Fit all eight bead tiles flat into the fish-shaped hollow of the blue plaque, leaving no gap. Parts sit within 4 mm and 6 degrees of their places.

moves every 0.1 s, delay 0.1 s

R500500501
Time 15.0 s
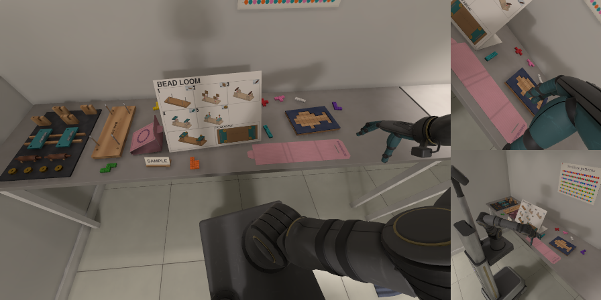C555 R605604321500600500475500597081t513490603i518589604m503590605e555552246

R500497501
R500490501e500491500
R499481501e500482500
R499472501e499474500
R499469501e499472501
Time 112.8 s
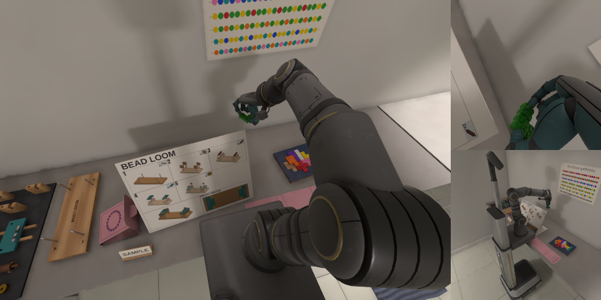C554 R522602355499600500434499575022t514515591i514562591m505537553e535544260

R587538505500514499500
R583547502500513499500
R575557500500513499500
R567566499500512499500
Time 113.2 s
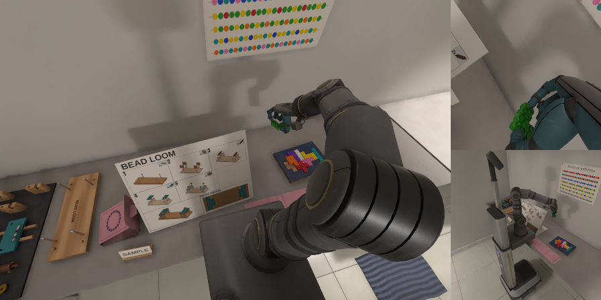C554 R549615356499600500446499584022t514515591i514562591m505537553e536543266

R556574498500512499500
R547581498500511498500
R536585497500510498500
R526586498500510499500t499508498i502491497
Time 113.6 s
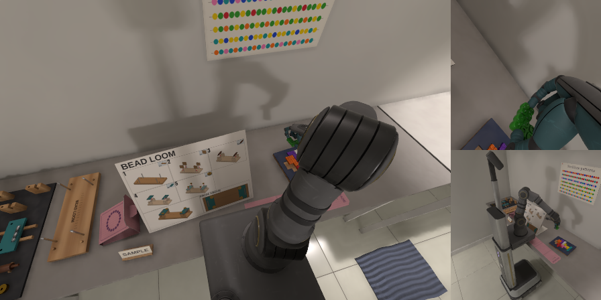C554 R567638355499600500457499590022t514515591i514562591m505537553e538545284

R517580498500508499500
R509569499500506499500
R504553500500504499500
R501537500
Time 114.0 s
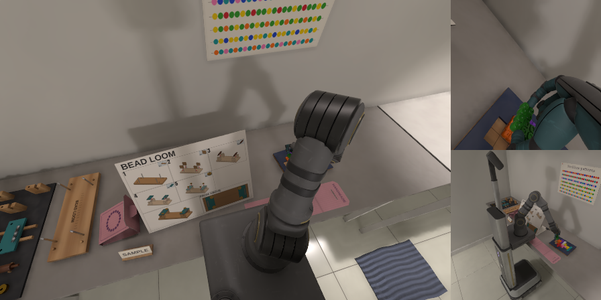C555 R572664354500600500465500594022t512515591i514562592m505537553e543554303

R500523500
R499511500500500500500
hold
hold
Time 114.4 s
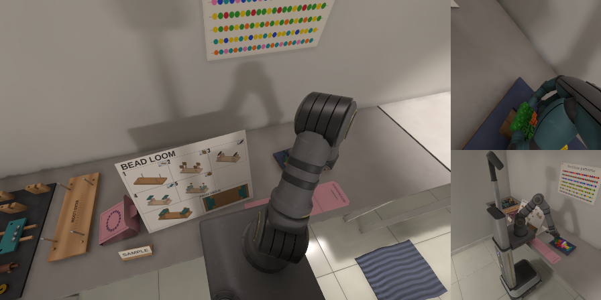C554 R573671354500600500467500594022t512515591i514562592m505537553e548558310

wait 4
Rt502507498
hold
hold
R500504500500502500500
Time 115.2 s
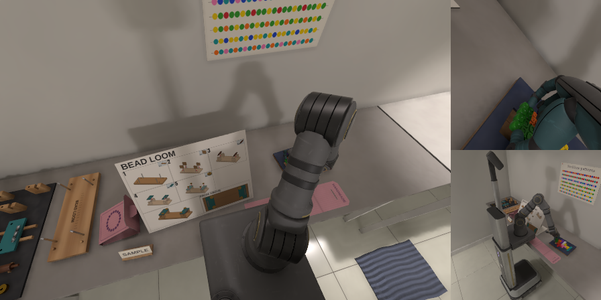C554 R573671354500600500466500594022t513515591i515562591m505537553e548558310

R500507500501505500500
R500509499
R500508500
R500506500
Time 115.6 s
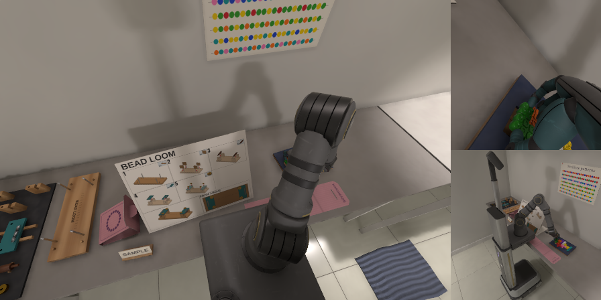C554 R573673354500600501470499595022t514515591i515562591m505537553e548559311

hold
R500503500
R500503500t500506499i500494498
Rt500502500i500498500
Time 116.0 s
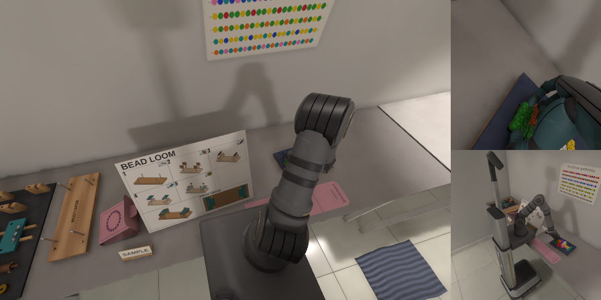C554 R573675354500600501470499596022t514515591i515562591m505537553e549560312

Rt500499500i500501500
Rt500498500
Rt500497500i500501500
Rt499497500i500502500
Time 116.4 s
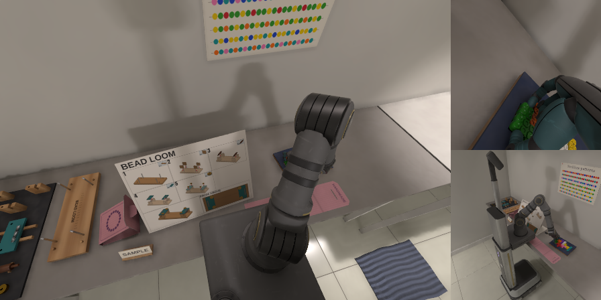C554 R573675354500600501471499596024t514514591i514564592m505537553e549561312

hold
Rm500500501
Rt500501500m500499504
Ri499501500m500499506
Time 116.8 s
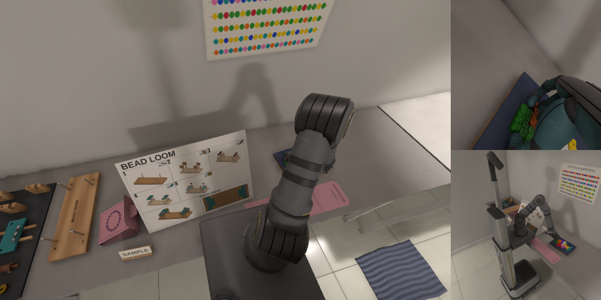C554 R573675354500600501471499596028t513511591i514566592m505537554e549561312

Rm500499506
Rm500500505
Rm500500504
R500497501
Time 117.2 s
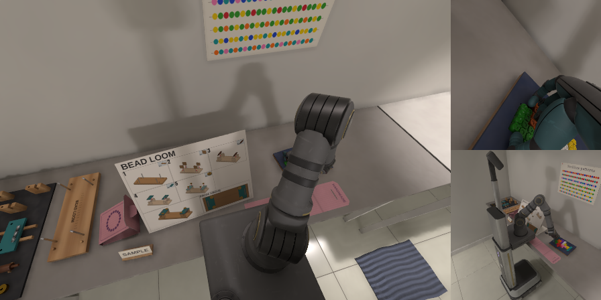C554 R573675354500600501471499596026t513512591i513566592m505536560e549561312

R500492501
R500482501t500495501i500505502
R500469500t500490508i500511509
R500456500t500487512i499515513
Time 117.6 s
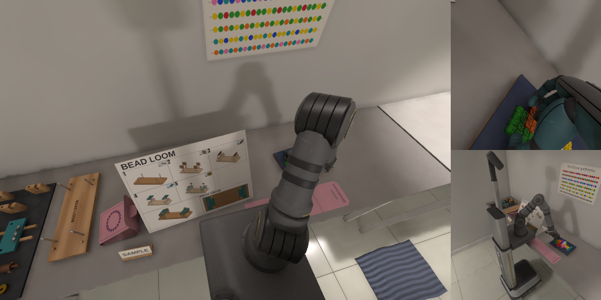C555 R572672354500600501471499596030t513511591i513569593m505536562e547560311

R500445500499500500500t500483511i500514510
R500443500t500486506i500509504
R500447500t501491501i501506500
R500458500t500496499
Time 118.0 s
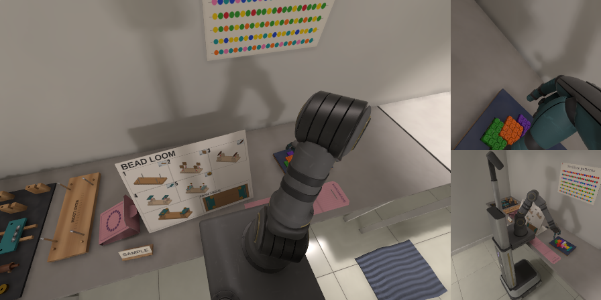C554 R573655354500600500470500596057t513492604i513586605m505536562e543551300

R500470501
R500482501
hold
hold
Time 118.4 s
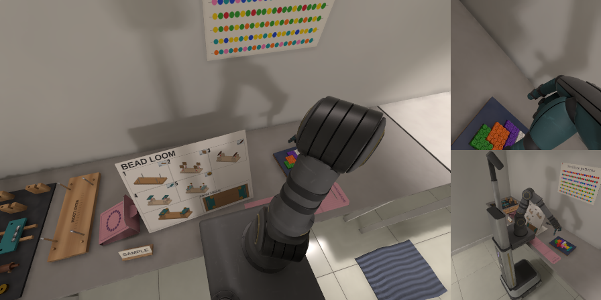C554 R573646354500600500471500596060t513490603i513589604m505536562e541547291

hold
hold
hold
hold
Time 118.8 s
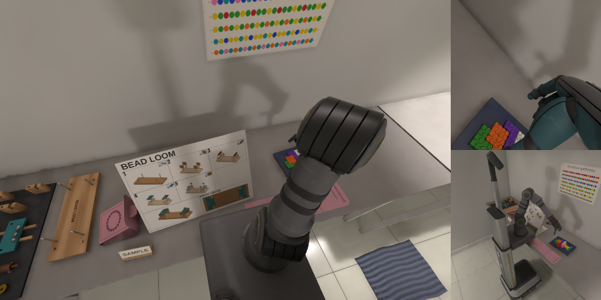C554 R573645354500600500471500596060t513490603i513589604m505536562e541547290

hold
hold
hold
hold
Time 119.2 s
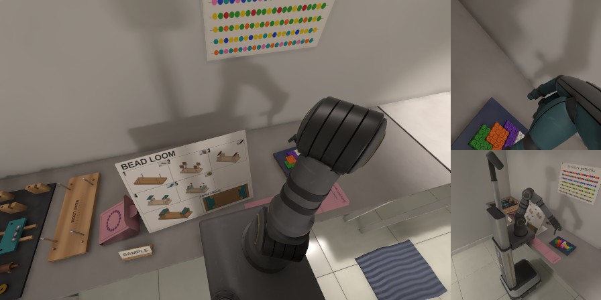C554 R573645354500600500471500596060t513490603i513589604m505536562e541547290

hold
hold
hold
hold
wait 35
done
